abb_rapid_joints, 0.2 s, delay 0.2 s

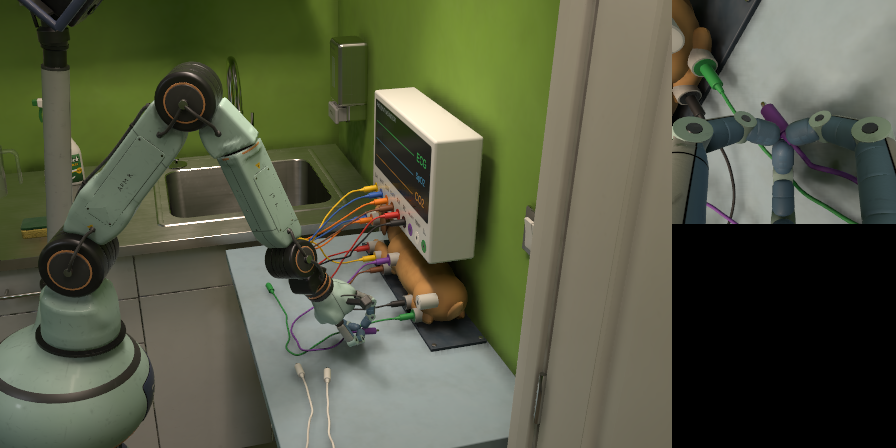R joints 15 24 127 -53 -21 -148, 501 -72 38, 59 11 -80, -79 -15 -60, 6, tips 0 -13 131, 10 5 131, -9 4 132. Torso joints 282. Camera 130 -1302 887, 23 88 -43, 97 -25 -1
MoveAbsJ [15.0,24.3,126.9,-53.3,-20.8,-148.5], vmax, fine, tool0;
g_MoveTo 6.4;
Set_thumb [0.0,-12.6,131.1];
Set_index [10.2,4.9,131.5];
Set_middle [-8.8,4.1,131.5];
Set_torso [281.6];

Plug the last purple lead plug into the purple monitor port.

MoveAbsJ [15.0,23.5,127.0,-55.1,-20.4,-146.7], vmax, fine, tool0;
g_MoveTo 0.0;
Set_thumb [0.0,-10.6,130.1];
Set_index [6.2,3.9,129.4];
Set_middle [-4.8,2.1,129.5];
